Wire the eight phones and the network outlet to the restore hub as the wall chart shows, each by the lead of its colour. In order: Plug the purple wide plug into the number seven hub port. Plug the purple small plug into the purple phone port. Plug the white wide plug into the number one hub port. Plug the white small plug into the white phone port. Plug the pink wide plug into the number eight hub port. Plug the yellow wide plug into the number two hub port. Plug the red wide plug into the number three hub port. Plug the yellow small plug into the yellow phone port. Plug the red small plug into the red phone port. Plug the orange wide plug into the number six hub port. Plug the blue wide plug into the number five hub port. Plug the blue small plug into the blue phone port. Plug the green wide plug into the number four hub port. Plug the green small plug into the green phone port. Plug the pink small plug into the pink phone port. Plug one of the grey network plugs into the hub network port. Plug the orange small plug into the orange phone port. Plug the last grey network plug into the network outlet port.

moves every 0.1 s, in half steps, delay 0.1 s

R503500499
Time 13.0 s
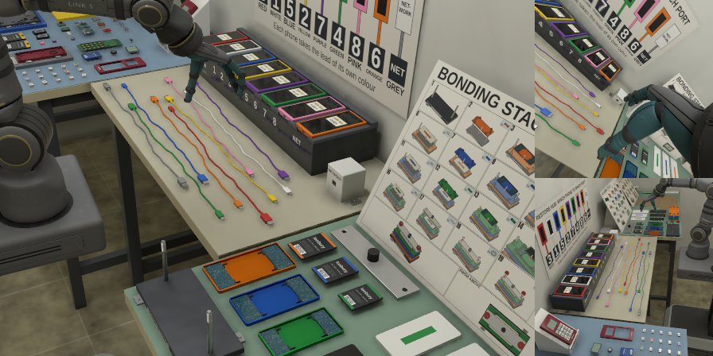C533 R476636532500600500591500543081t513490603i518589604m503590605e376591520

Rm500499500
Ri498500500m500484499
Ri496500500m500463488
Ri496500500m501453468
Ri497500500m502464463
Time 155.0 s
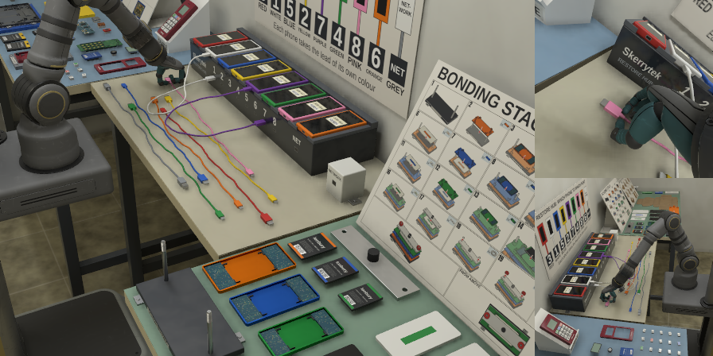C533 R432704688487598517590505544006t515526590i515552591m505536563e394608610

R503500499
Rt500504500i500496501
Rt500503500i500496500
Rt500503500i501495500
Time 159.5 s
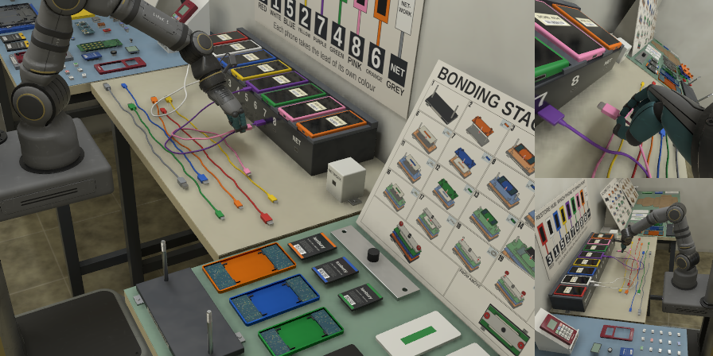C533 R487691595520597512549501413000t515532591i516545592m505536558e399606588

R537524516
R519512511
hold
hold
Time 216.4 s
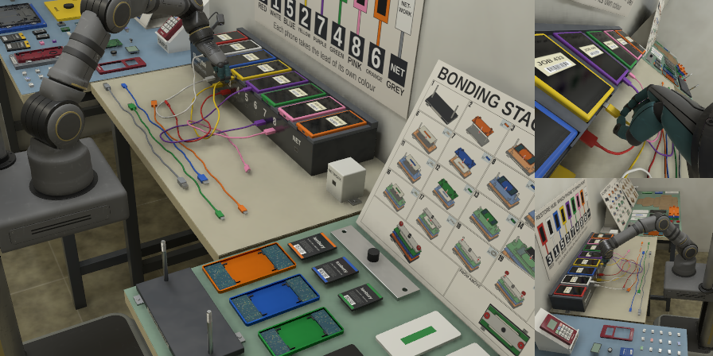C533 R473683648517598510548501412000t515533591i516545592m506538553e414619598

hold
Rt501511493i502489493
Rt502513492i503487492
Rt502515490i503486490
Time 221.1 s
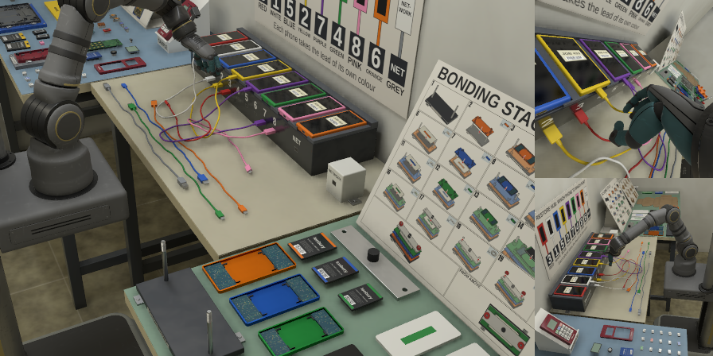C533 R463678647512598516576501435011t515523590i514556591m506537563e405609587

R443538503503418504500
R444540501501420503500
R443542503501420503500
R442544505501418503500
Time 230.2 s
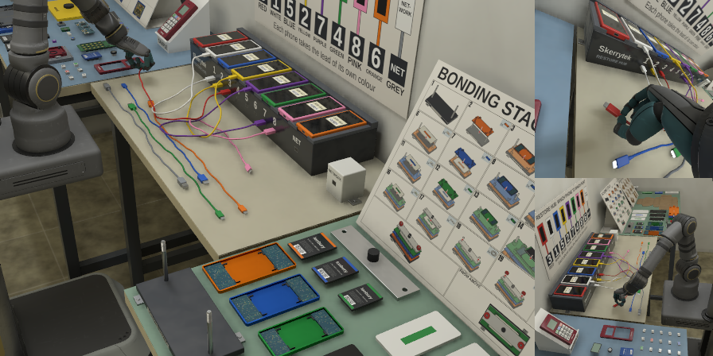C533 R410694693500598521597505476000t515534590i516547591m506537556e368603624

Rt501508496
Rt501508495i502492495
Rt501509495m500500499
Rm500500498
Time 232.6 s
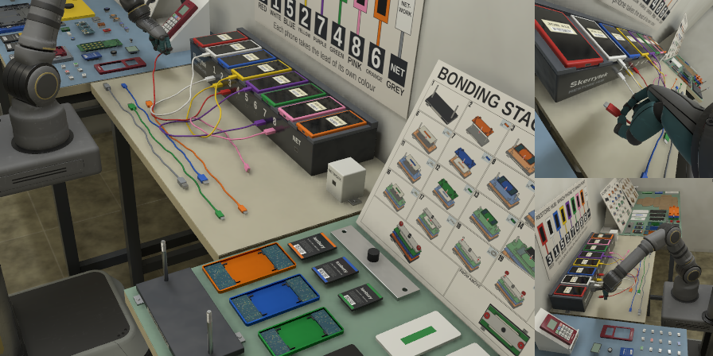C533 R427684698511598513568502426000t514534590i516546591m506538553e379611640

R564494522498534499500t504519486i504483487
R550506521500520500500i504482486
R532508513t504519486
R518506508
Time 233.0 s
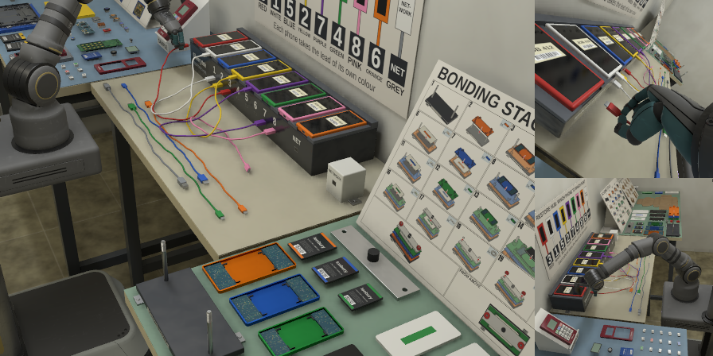C533 R439682703514599508548500412000t514535590i516546591m506538553e387622651

Rt503516489i503485489m500500499
R503500499501500498500t502512493i502488493
Rt502509495i502491495
hold
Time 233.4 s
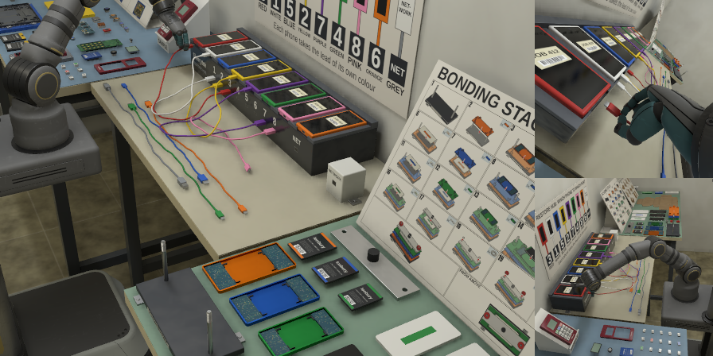C533 R440683703514599508547500412000t514534590i516546591m506538552e387622651

hold
hold
hold
hold
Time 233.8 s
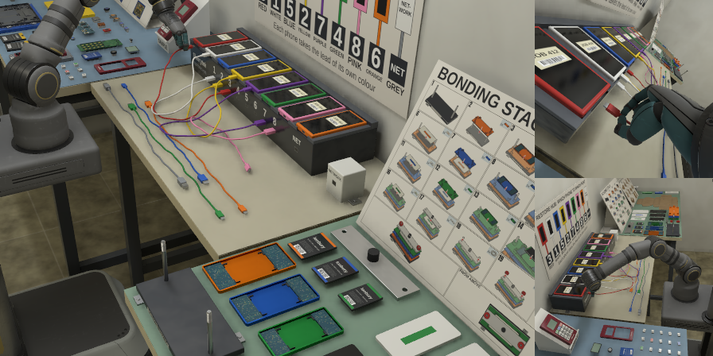C533 R440683703515599508547500412000t514534591i516546592m506538552e387622651

hold
hold
hold
hold
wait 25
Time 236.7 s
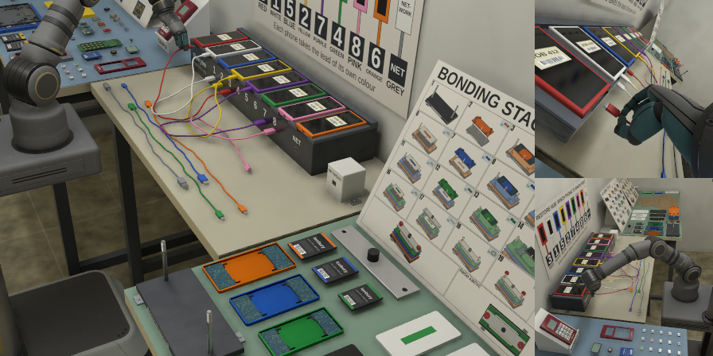C533 R440683703515599508547500412000t514534591i516546592m506538552e387622651

hold
hold
hold
hold
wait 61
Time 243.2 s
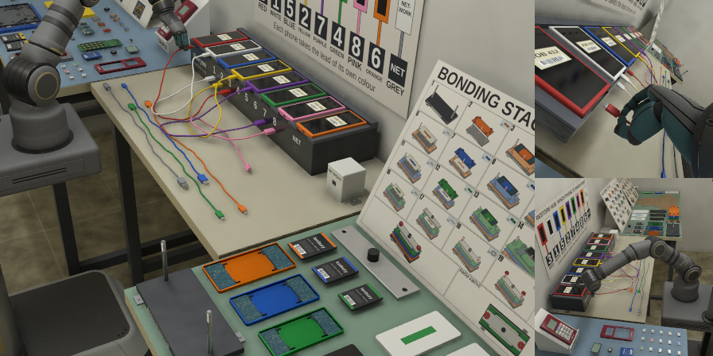C533 R440683703515599508547500412000t514534591i516546592m506538552e387622651

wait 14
R503498499
R508496502
R513494505
R516494509
R514496508
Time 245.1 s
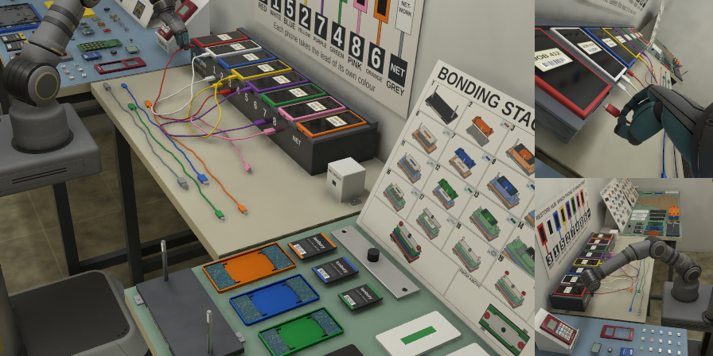C533 R441683704515599508547500412000t514534591i516546592m506538552e387623652

R512498507
R510498503
R508498502
Rt502511493i502490494
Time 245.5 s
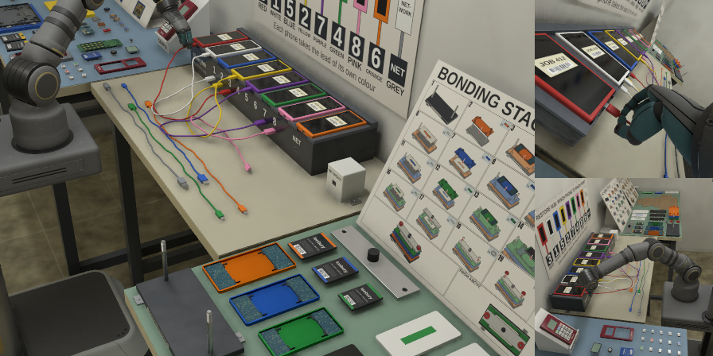C533 R443682705514599508547500412000t514534591i516546592m506538552e388625653

Rt503513491i503488492m500500501
Rt503515490i503486491
Rt504517488i504484489
Rt504519486i504482487
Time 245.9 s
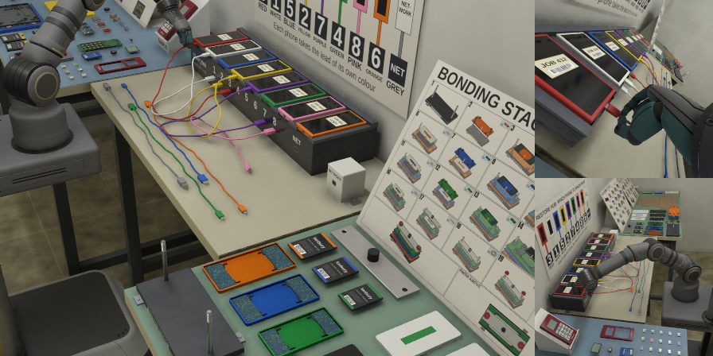C533 R443682705514599508547500412000t514534591i516546592m506538553e388625653

R506498501t505520485i505481486
R509498505
R511498509
R515498510
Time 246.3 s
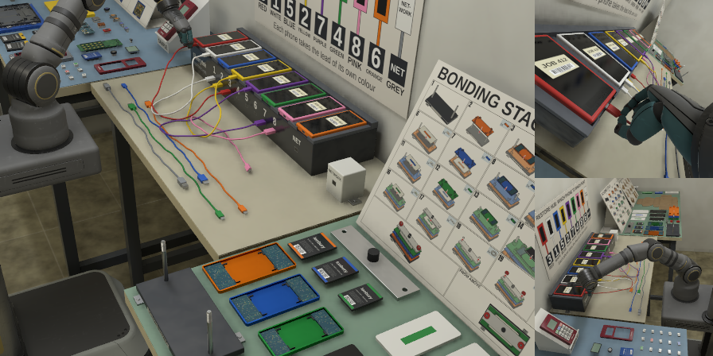C533 R443682706514599508547500412000t514534591i516546592m506538553e389625653

R517498510
R516500509
R517500507
hold
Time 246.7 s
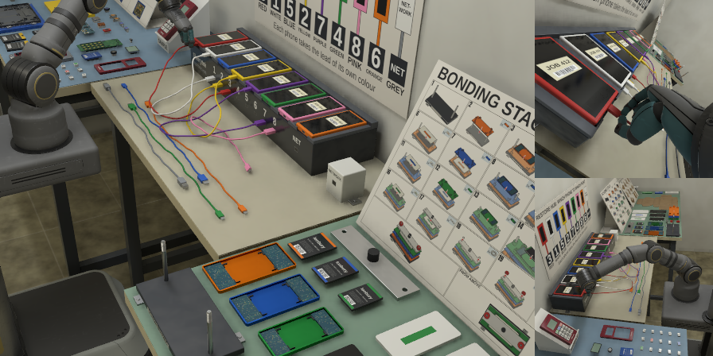C533 R444682707514599508547500412000t513535591i515546592m506538553e389627655

R510500503
R507500499
R504500497
R502500497
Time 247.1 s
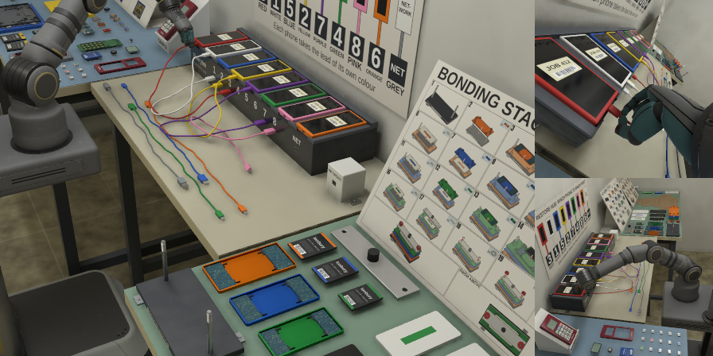C533 R444682707515599508547500412000t513535591i515546592m506538553e389627654

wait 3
Rt505520485
Rt504513490i503487490m500500502
Rt502500497i501499497m500499506
R504500497t501490500i499509500m500500507
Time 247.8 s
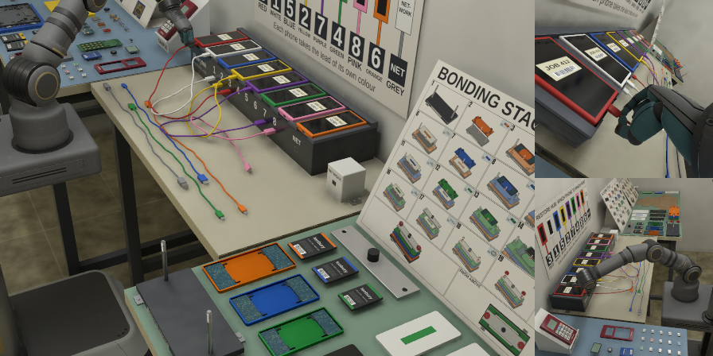C533 R444682706515599508547500412000t513535591i516546592m506538553e389626654

Rt501488501i498510500
Rt501488502i498511501m499500505
Rt500494500i499505500
Rt500499500i500501500
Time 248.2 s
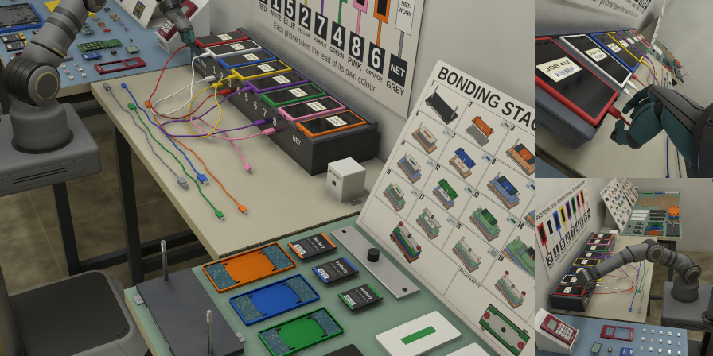C533 R444682706515599508547500412012t514522591i514557592m505537561e389626654

R499498497i500499500
hold
R499496497i500499500
R492484493
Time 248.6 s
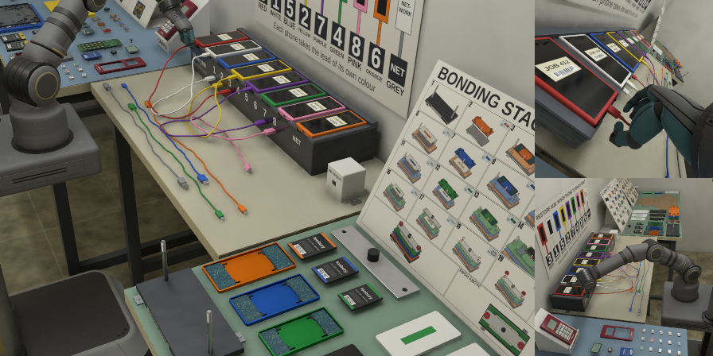C533 R444682706515599508547500412011t514523591i514557592m505537563e389626654

R485472490
R475464484
R471464482
R477476485
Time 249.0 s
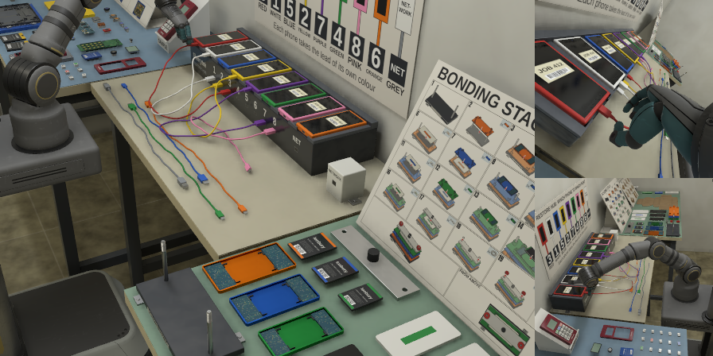C533 R441678705515599508547500412011t514523591i514556592m505537563e387623652

hold
hold
R501498498
hold
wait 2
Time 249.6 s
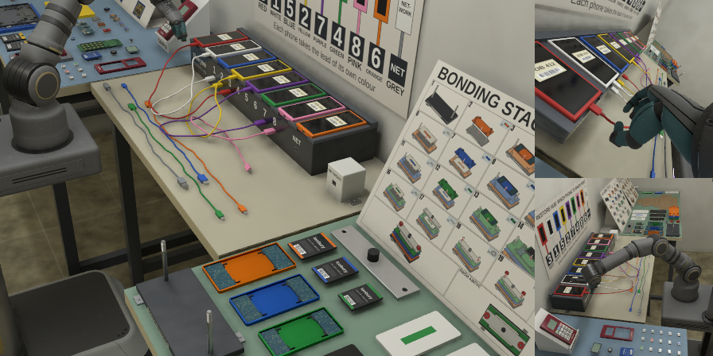C533 R439675703515599508547500412011t514523591i514556592m505537563e385620650

hold
R502498497
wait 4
B499497500
B497488500
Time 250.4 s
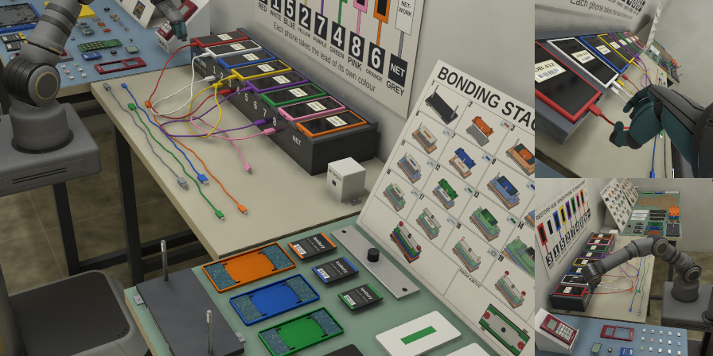C533 R439675703515599508547500412011t514523591i514556592m505537563e385620650

B494474500
B491460500
R503498495 B489450500
B487443500
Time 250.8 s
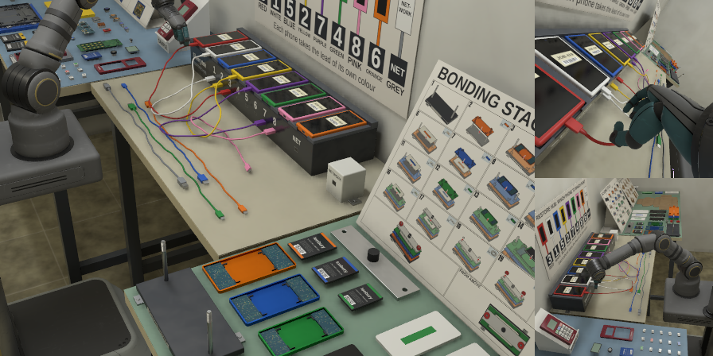C533 R442675691515599508547500412011t514523591i514556592m505537563e388620640

B486438500
B486437500
B486440500
B487446500
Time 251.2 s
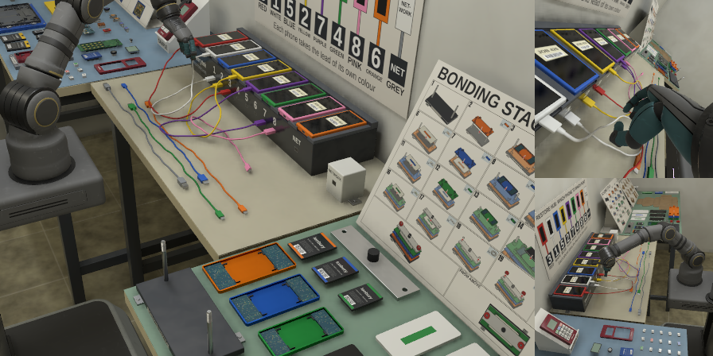C533 R450675666514599508547500412011t514523591i514556592m505537563e395620616

B490455500
B493467500
B496481500
hold
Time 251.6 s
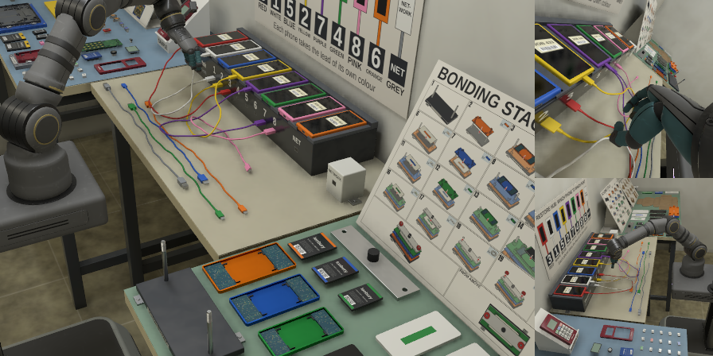C533 R454675649514599508547501412011t514523591i514556592m505537563e400620597

hold
hold
hold
hold
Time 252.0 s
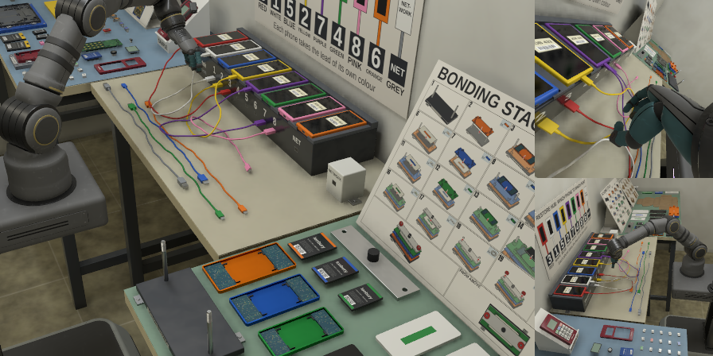C533 R454675649515599508547500412011t514523591i514556592m505537563e401620595

R488508498500480500500
R473520499503460499500
R456530496503440499500
R449534497504430500500
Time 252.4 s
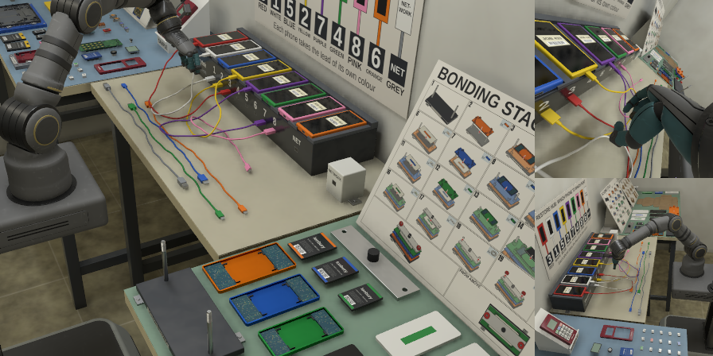C533 R452677649514599511559500419011t514523591i514556592m505537563e399618593

R445536497503422502500
R445538497503420502500
R443540496503420502500
R445540497503420502500
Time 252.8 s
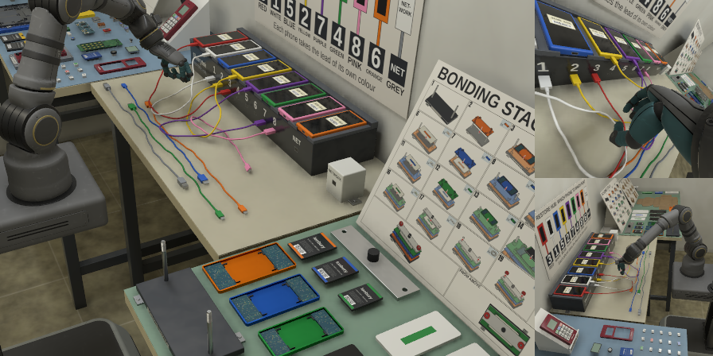C533 R442684649507598517588502453011t514523591i514556592m505537563e393609583

R444540498503420504500
R444538498503420504500
R444538498503420504500
R446538498503424504500
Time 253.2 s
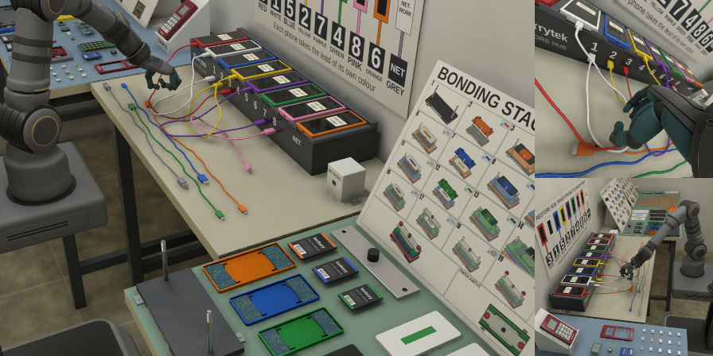C533 R432691649497598519600504499011t514523591i514556592m505537563e387605574

R455532498503434504500
R466524499503450504500
R479514500502468501500
R491508500502484501500
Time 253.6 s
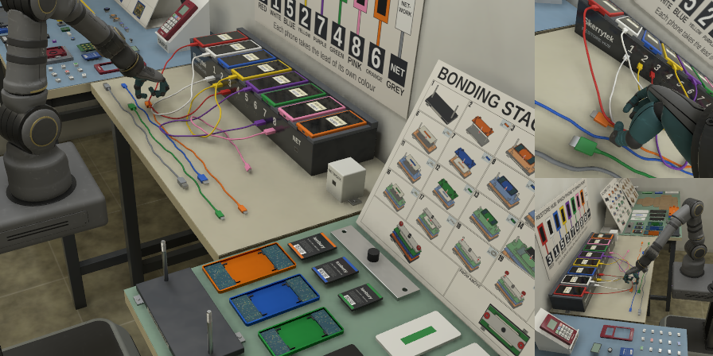C533 R424696648488598518593505535011t514523591i514556592m505537563e384603569

hold
hold
hold
R490498526t500501500i500498500
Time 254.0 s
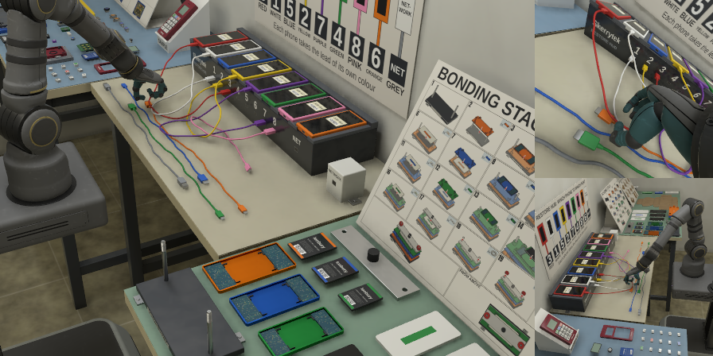C533 R423697648487598518592505540011t514523591i514556592m505537563e384603568

R478498556499498502500t500503499i500497499m500500499
R467502580t500501500i500499500
R465506588499496502500t501504498i501496498
R467518580t500499500i500500501m500500501
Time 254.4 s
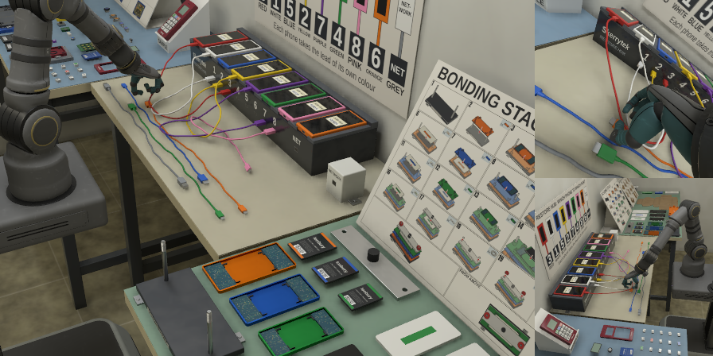C533 R419697657486598517591506540009t514524590i515555591m505537562e387604573

R473528565t500499500
R484536537i500501501
R496534511
R507522488
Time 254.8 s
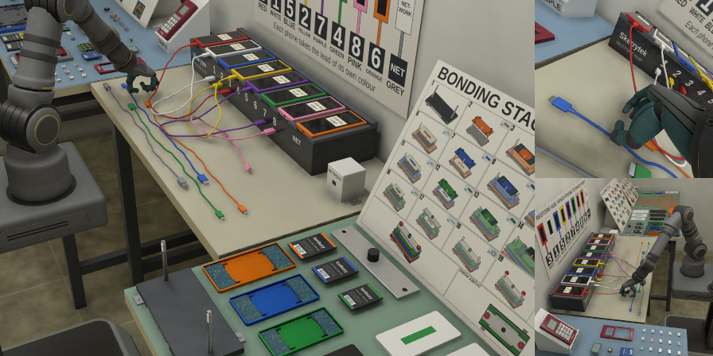C533 R415702668486598516591506541009t514524590i515555592m505536563e390609583

R513510473
R515502465
R517500461
R516500463
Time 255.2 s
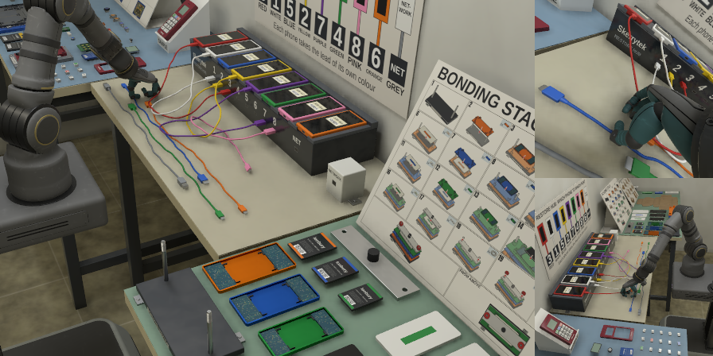C533 R416704664486598517591506541009t514524590i515554592m505536563e390608582

R518500464
R516500468
R515500469i499501500
R514500471
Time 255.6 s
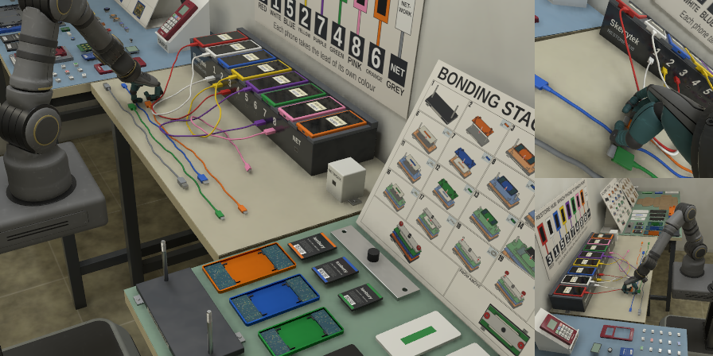C533 R419704657486598517591506541009t514524590i515554592m505536563e389606578

R514500471
R514500471
R512500470
R513500473
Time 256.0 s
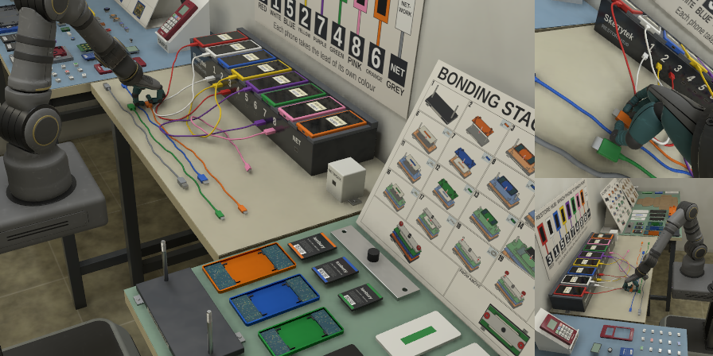C533 R421704653486598517591506541009t514524590i514555591m505536563e388605576

R512500475
R509502480
R509502484
R506502490
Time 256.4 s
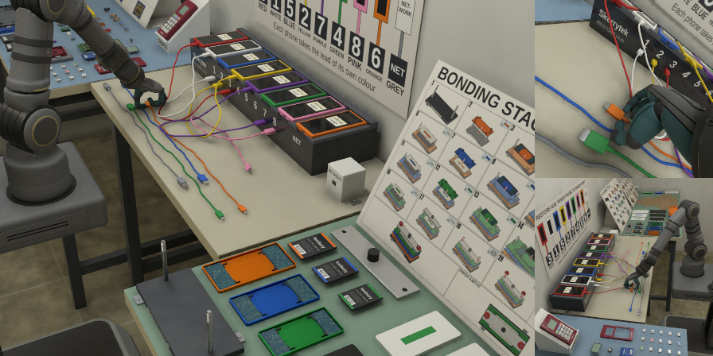C533 R423704649486598517591506541009t514524590i515555591m505536563e387605573

R505502491
hold
hold
hold
